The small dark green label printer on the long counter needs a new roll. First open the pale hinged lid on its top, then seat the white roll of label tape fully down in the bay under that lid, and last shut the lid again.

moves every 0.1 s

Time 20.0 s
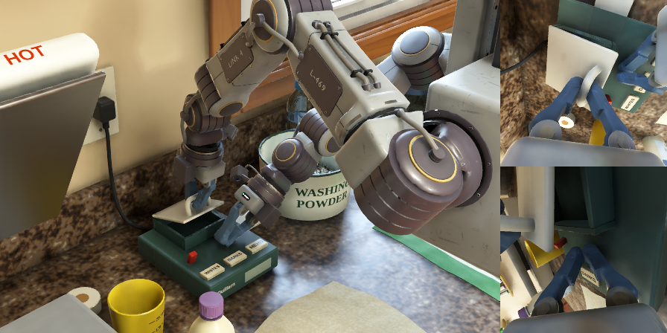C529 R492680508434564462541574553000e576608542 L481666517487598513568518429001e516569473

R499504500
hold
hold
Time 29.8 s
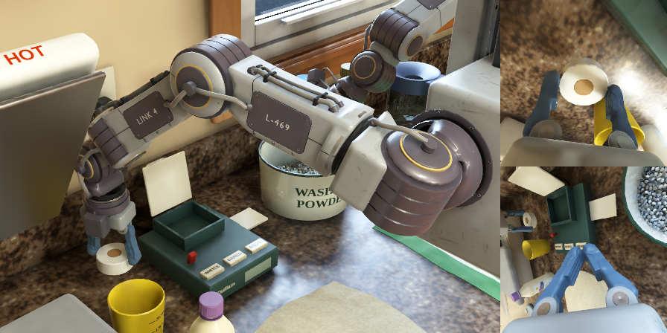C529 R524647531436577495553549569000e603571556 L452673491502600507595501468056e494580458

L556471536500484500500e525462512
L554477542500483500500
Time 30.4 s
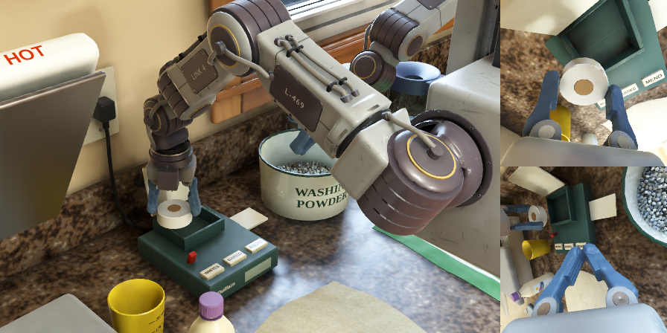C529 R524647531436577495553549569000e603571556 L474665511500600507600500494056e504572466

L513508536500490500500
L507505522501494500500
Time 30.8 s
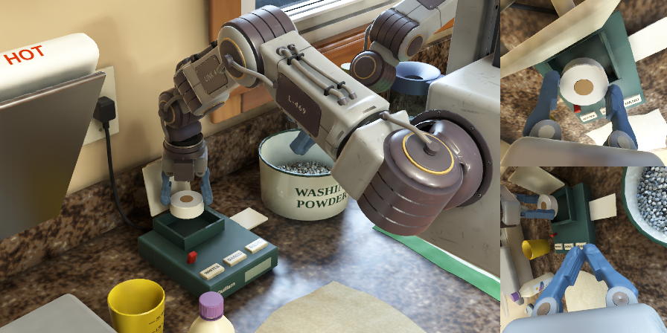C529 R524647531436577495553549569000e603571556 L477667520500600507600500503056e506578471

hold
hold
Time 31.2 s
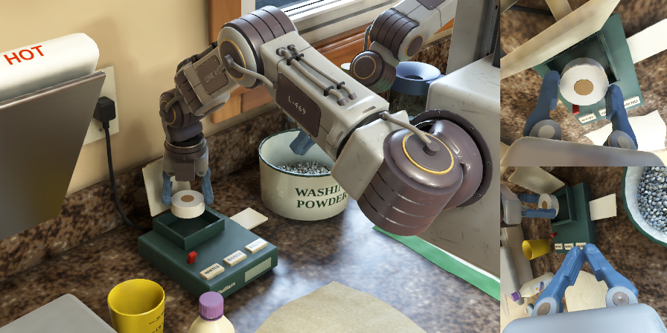C529 R524647531436576495553549569000e603571556 L477667520500600507600500503056e506578471

L500520501
L500526501
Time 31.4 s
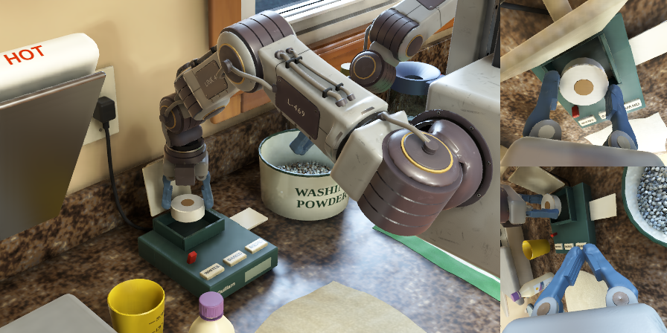C529 R524647531436576495553549569000e603571556 L477670520500600507600500504056e506579471

L500526501500499500500
L500522501
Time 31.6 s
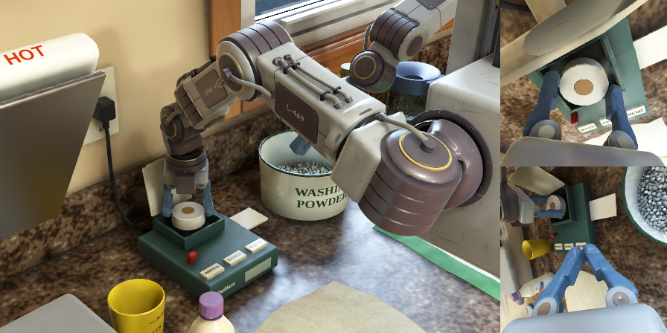C529 R524647531436576495553549569000e603571556 L477674520500600507600500504056e506583472

L500519500
hold
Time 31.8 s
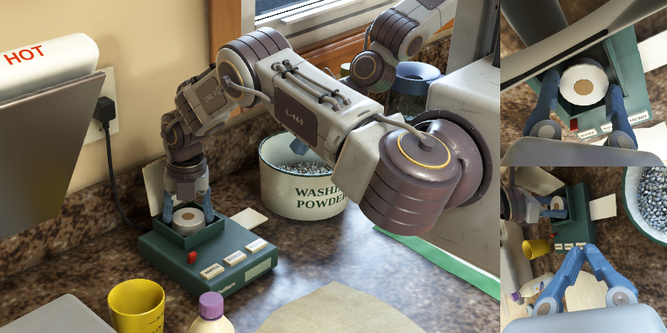C529 R524647531436577495553549569000e603571556 L477677520500600507600500505056e506585473

L500507500
hold
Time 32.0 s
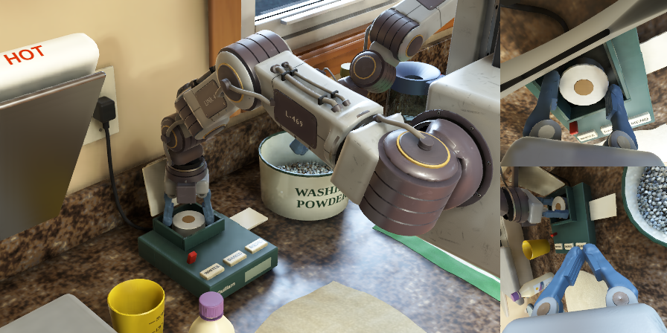C529 R524647531436576495553549569000e603571556 L477678520500600507600500505056e505586473

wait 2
L500501500500500500510
L500501500500500500505
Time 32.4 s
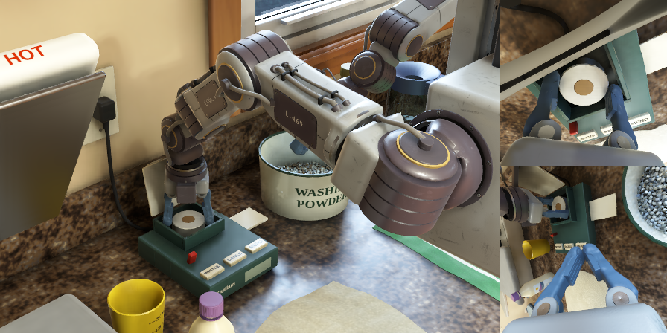C529 R524647531436576495553549569000e603571556 L477678520500600507600500505056e506586473

hold
hold
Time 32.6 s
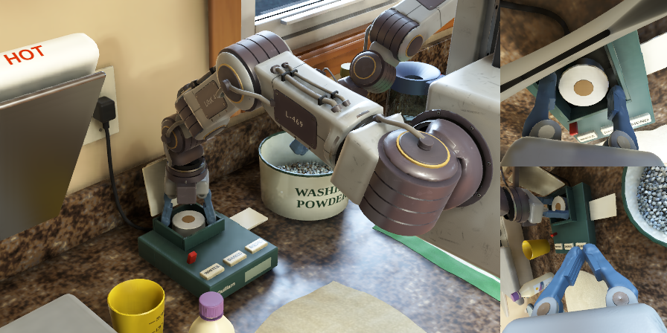C529 R524647531436577495553549569000e603571556 L477678520500600507600500505062e506587473

hold
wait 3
L500491500
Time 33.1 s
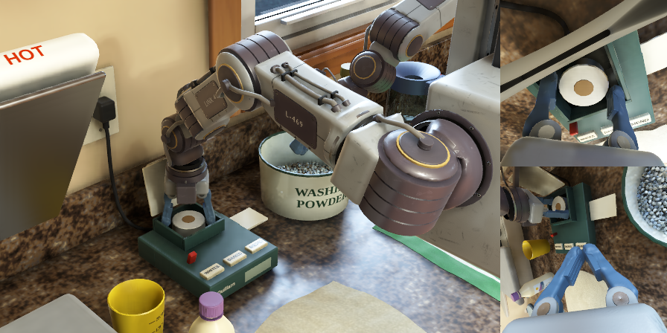C529 R524647531436576495553549569000e603571556 L477678520500600507600500505061e505587473

L500482500
L499474500500499500500
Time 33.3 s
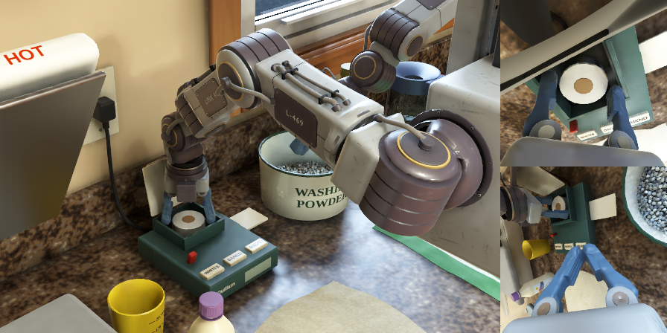C529 R524647531436576495553549569000e603571556 L477676520500600507600500505061e506585473

L499470501501497501500
L497467503504492502500
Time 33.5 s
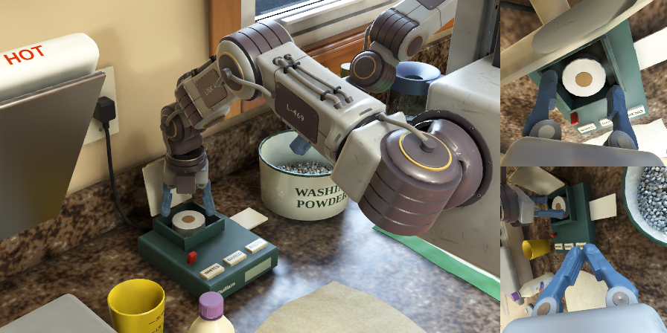C529 R524647531436576495553549569000e603571556 L477672520499600507600500506061e506582472

L496465505506486503500
L494462506509481504500
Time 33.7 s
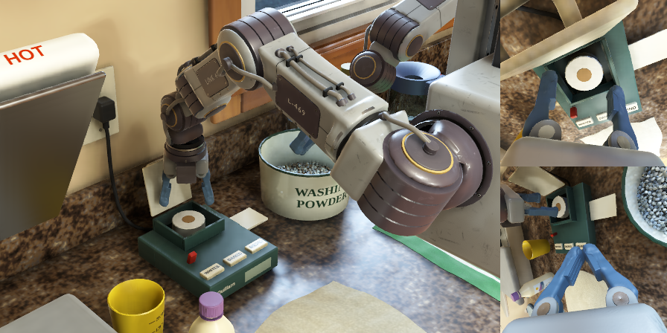C529 R524647531436576495553549569000e603571556 L477667521497599510599501511061e506577470

L493459507510478504500
L492458508511477505500
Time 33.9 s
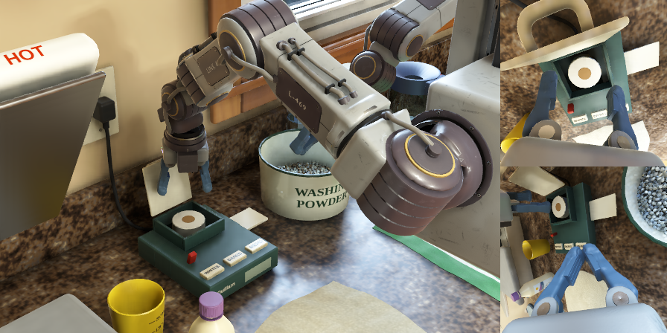C529 R524647531436576495553549569000e603571556 L476661522494599515597503522061e506572468

L491459509511477505500
L487465513511477505500
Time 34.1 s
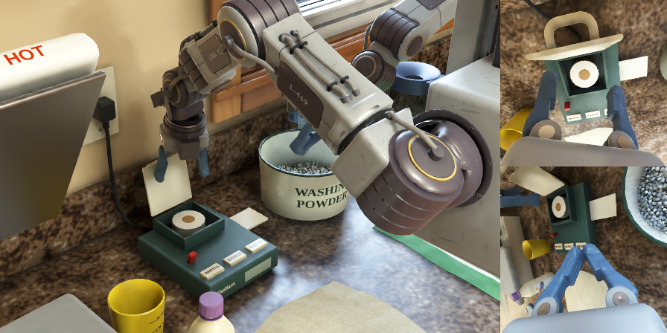C529 R524647531436576495553549569000e603571556 L474655523489598519594504534061e507568466

L483472517511477505500
L477482522511477505500
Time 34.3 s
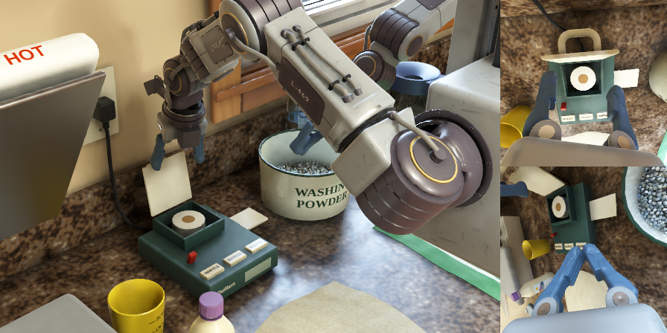C529 R524647531436576495553549569000e603571556 L473651525485596522590504543061e507566465

L473491526511477505500
L472498526510478504500
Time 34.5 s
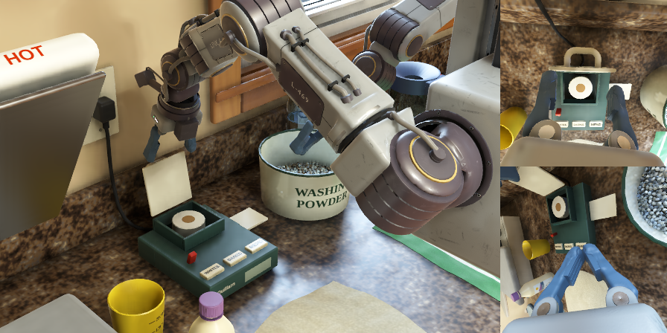C529 R524647531436576495553549569000e603571556 L468647529479594527583503556061e507568466

L474504524509480504500
L480514518507485503500
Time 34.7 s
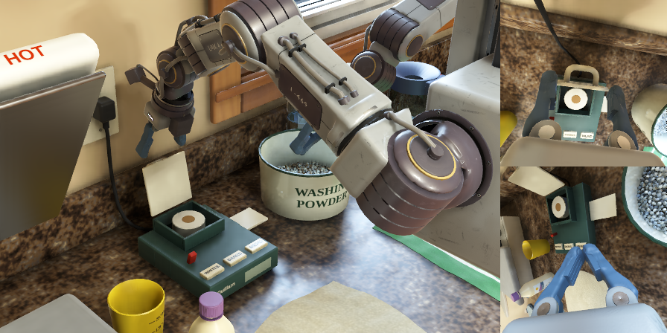C529 R524647531436576495553549569000e603571556 L464648533474592528576501565061e507572468

L488524511
L501525499
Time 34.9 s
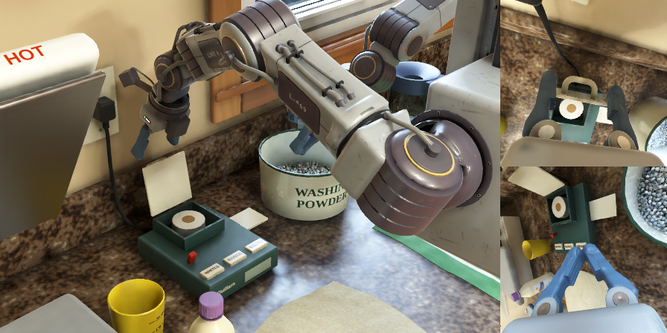C529 R524647531436576495553549569000e603571556 L462650536471591529571500570061e507576470

L512521488
L522513478
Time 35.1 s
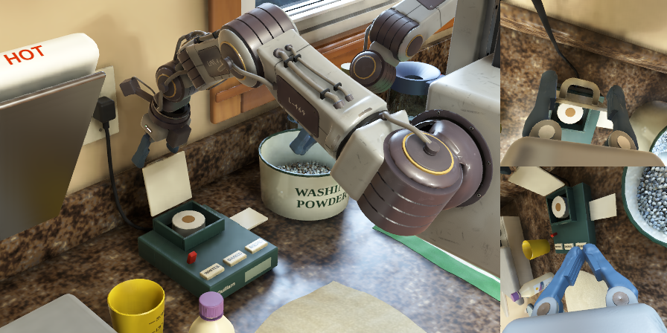C529 R524647531436576495553549569000e603571556 L463654535470591530570500571061e506577470

L528507473
L531507470e496475482
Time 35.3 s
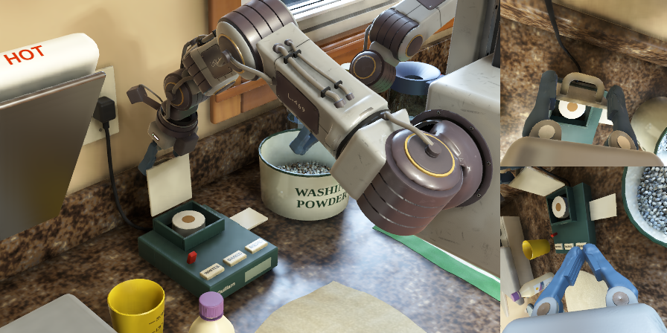C529 R524647531436576495553549569000e603571556 L465655532470591530570500571061e506573468

L532508470498500498500e496479483
L531513470496501496500
